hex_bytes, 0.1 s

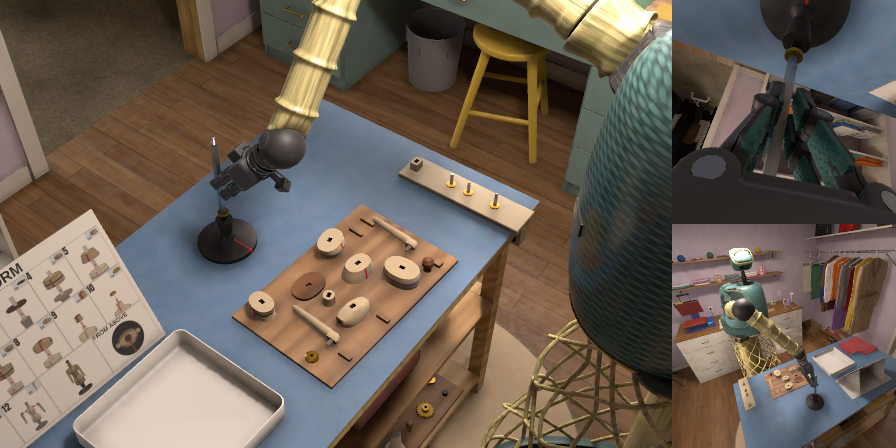R -249 1214 1288, -57 75 35, -53 -1 -85, 11. Base. Camera 1400, -1 72 69, 100 2 0

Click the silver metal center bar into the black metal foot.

824801829800800800FF4800800800
